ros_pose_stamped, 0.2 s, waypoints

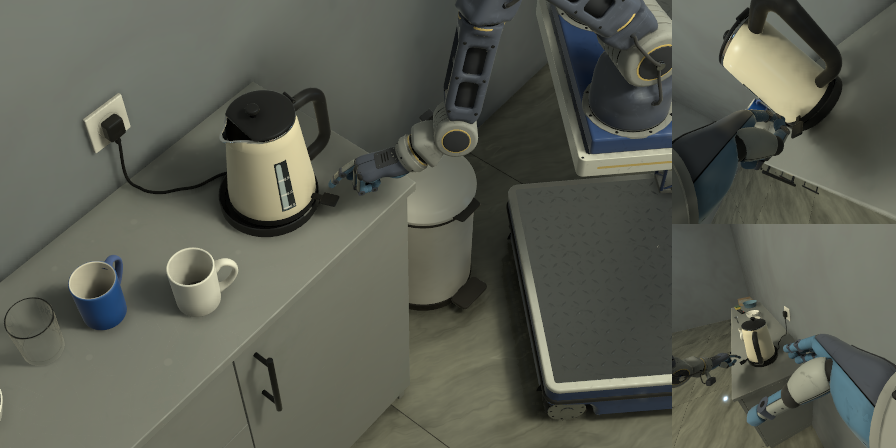R 542 -89 326, -2 81 -58, 100 2 -2, 81, tips 13 -10 103, 18 89 104, 3 90 105, -11 90 102. L 686 259 66, 29 0 -96, -96 -6 -29, 0, tips 28 -66 79, 24 -93 102, 4 -34 54, -8 -32 49. Camera 716 1511 1561, 1 -62 -78, -100 6 -6
right_pose: {position: {x: 0.5419, y: -0.0894, z: 0.3255}, orientation: {x: -0.627, y: -0.631, z: -0.315, w: 0.331}}
right_gripper: {position: 0.0806}
right_thumb: {thumb_x: 0.0125, thumb_y: -0.0103, thumb_z: 0.1033}
right_index: {index_x: 0.0178, index_y: 0.0890, index_z: 0.1043}
right_middle: {middle_x: 0.0033, middle_y: 0.0896, middle_z: 0.1053}
right_ring: {ring_x: -0.0106, ring_y: 0.0899, ring_z: 0.1022}
left_pose: {position: {x: 0.6858, y: 0.2586, z: 0.0660}, orientation: {x: -0.719, y: 0.679, z: -0.107, w: 0.102}}
left_gripper: {position: 0.0000}
left_thumb: {thumb_x: 0.0278, thumb_y: -0.0659, thumb_z: 0.0790}
left_index: {index_x: 0.0240, index_y: -0.0925, index_z: 0.1020}
left_middle: {middle_x: 0.0044, middle_y: -0.0337, middle_z: 0.0538}
left_ring: {ring_x: -0.0083, ring_y: -0.0319, ring_z: 0.0492}

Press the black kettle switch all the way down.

right_pose: {position: {x: 0.5419, y: -0.0897, z: 0.3255}, orientation: {x: -0.627, y: -0.632, z: -0.315, w: 0.331}}
left_pose: {position: {x: 0.6904, y: 0.2579, z: 0.0587}, orientation: {x: -0.713, y: 0.685, z: -0.101, w: 0.107}}
left_thumb: {thumb_x: 0.0281, thumb_y: -0.0661, thumb_z: 0.0798}
left_index: {index_x: 0.0239, index_y: -0.0927, index_z: 0.1018}
left_middle: {middle_x: 0.0044, middle_y: -0.0337, middle_z: 0.0537}
left_ring: {ring_x: -0.0083, ring_y: -0.0311, ring_z: 0.0501}
